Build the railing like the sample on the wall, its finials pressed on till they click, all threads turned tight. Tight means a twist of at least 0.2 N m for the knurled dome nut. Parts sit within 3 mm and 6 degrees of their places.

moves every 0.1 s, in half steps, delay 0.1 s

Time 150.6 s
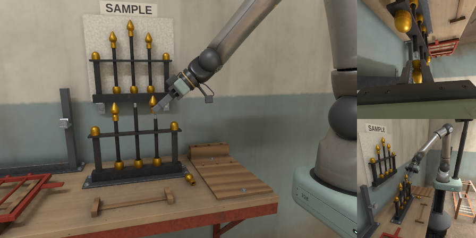C511 R480526410424565503497501400018e583432368

R504500498502500499500
R508502498502498499500
R508502498502498499500
R504502500
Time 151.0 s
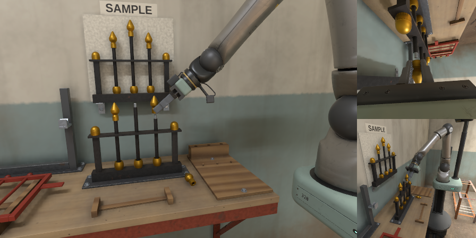C511 R481526410424565503498502400018e584431368

R502504499
R500506500
R498508501
R500510500
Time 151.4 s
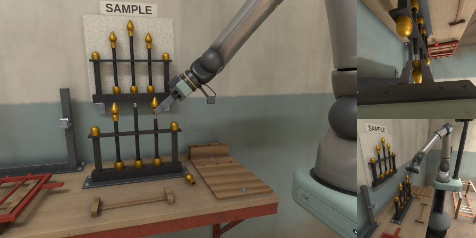C511 R481528410424565503498502400018e583432368

R500510500
R500508500
R500508500
R502510499
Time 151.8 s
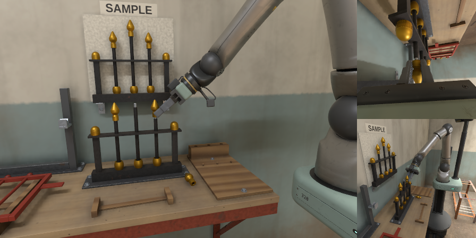C511 R481530410424565503498502400018e581432368

hold
R500502500
hold
hold
R500502500499500498513
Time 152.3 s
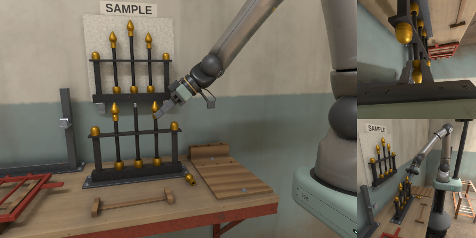C511 R481530410424565503498502400018e580432368

hold
R500500500
R518484501
R543462498500500500511
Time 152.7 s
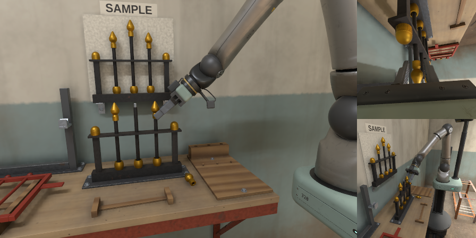C511 R482530410424565503498502400031e583432368

R554456497497504497500
R550462499491510491500
R544472499490516487500
R541496490488524484500
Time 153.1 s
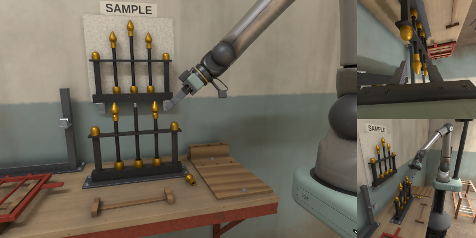C511 R493521410427569504493498400042e602429371

R538526478484530479500
R533542471484532479500
R528546469485532483500
R520550467487532482500
